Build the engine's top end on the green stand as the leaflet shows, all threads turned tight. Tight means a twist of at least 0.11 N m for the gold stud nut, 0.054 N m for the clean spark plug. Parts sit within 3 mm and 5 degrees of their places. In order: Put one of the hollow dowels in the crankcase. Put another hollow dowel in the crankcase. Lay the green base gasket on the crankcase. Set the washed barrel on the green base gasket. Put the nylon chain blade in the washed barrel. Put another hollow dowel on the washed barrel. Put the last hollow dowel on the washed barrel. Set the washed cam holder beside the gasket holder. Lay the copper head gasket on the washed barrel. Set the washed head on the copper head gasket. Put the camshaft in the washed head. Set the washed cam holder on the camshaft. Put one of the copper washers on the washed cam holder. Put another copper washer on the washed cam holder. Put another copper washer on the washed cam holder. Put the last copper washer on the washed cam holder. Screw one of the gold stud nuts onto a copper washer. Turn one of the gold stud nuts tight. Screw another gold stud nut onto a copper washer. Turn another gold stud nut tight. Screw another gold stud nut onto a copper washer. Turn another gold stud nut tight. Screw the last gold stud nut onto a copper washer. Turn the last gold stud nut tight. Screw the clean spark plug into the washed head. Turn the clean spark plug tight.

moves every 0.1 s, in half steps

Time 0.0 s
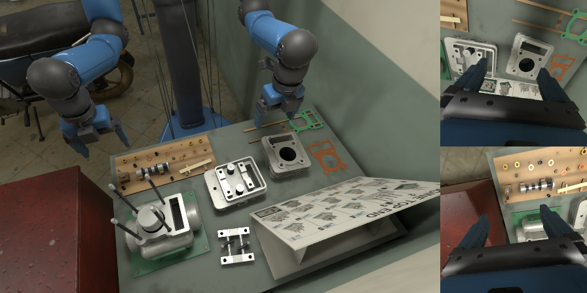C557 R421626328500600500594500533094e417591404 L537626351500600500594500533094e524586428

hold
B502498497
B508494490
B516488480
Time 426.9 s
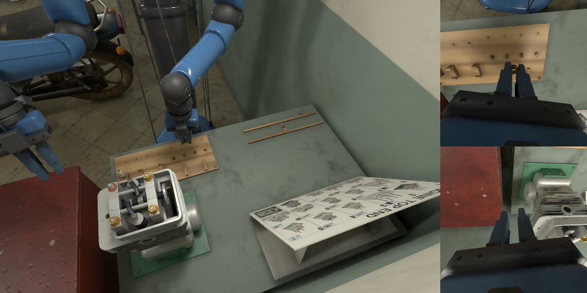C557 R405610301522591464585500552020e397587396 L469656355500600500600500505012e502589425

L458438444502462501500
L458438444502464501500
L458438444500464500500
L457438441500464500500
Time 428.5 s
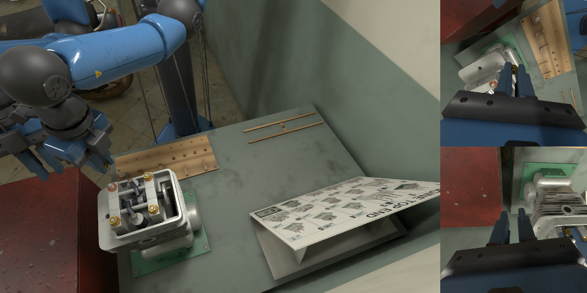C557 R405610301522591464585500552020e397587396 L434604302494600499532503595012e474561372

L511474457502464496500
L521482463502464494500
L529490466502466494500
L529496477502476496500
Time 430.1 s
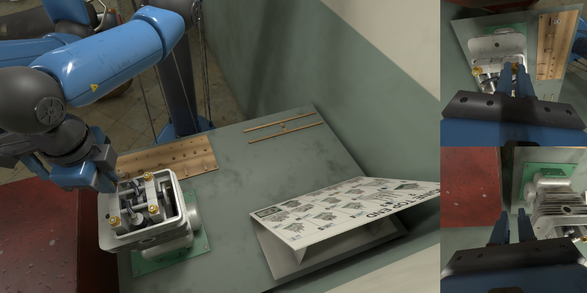C557 R405610301522591464585500552020e397587396 L442603291500600500498500600012e475553364

hold
hold
L497502501500546500500
L498502499500592500500
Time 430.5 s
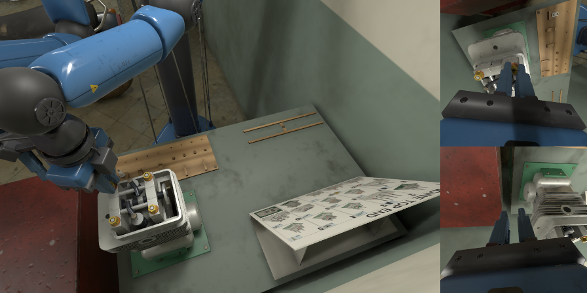C557 R405610301522591464585500552020e397587396 L442603291500600500512500599012e475553364

L498502499500608500500
L498502499500608500500
L497500501500608500500
L497500501500610500500
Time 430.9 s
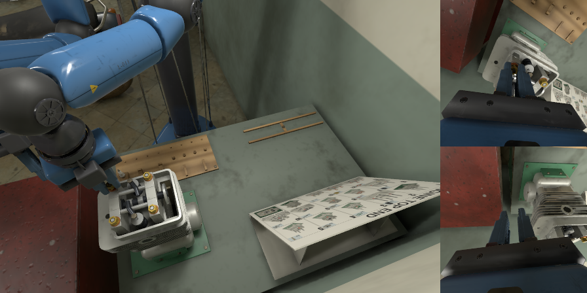C557 R405610301522591464585500552020e397587396 L442603291500600500586500550012e475552363

L497500501500610500500
L497500501498608499500
L497500501498608499500
L497500501500608500500
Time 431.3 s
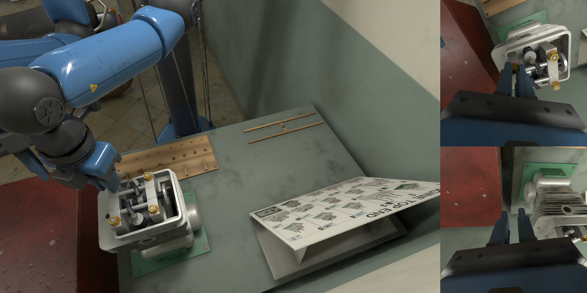C557 R405610301522591464585500552020e397587396 L442603291500600499595500470012e475553364

L497500501500608500500
L497500501500608500500
L497500501500608500500
L497500501500608500500
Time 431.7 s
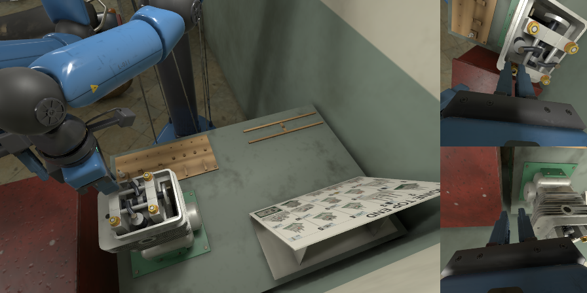C557 R405610301522591464585500552020e397587396 L442603291500600500542500409012e475553364

L497500501500608500500
L497500501498608499500
L497500501498608499500
L497500501500608500500
